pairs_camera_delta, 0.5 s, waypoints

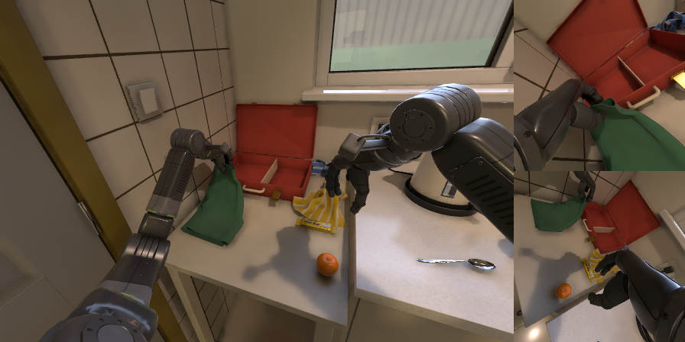R 184 58 442, 7 87 50, -32 -45 83, 46, tips 15 17 124, 24 77 125, 6 78 125, -10 40 66, -21 39 60. L -111 -1 767, 14 75 65, -33 65 -68, 2, tips 16 -41 122, 23 -58 125, 6 -57 124, -10 -43 56, -22 -42 51. Base. Head 42 25. Camera 1337, -7 -86 -50

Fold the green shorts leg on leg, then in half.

R: position x=+0 y=+0 z=+0 rotation rx=+0.0 ry=+0.4 rz=+0.1 grip=-1 thumb thumb_x=+0 thumb_y=-1 thumb_z=+0 index index_x=+0 index_y=+0 index_z=+0 middle middle_x=+0 middle_y=+1 middle_z=+0 little little_x=+0 little_y=+0 little_z=+0 | L: position x=+12 y=-20 z=+27 rotation rx=+0.5 ry=+0.1 rz=-0.2 grip=-2 thumb thumb_x=+1 thumb_y=-13 thumb_z=-5 index index_x=-1 index_y=+8 index_z=-3 middle middle_x=+0 middle_y=+7 middle_z=-3 ring ring_x=+0 ring_y=+0 ring_z=+0 little little_x=+0 little_y=+0 little_z=+0 | base forward=+0 left=+0 turn_left=+0.0
